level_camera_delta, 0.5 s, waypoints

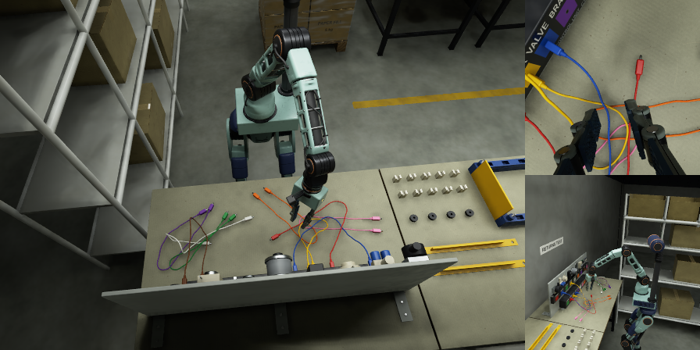R 100 1015 443, -15 97 -19, -79 0 61, 34. Base. Camera 1164, -3 85 53, 100 3 0

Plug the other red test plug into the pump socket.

R443560504467540536500 B500500500
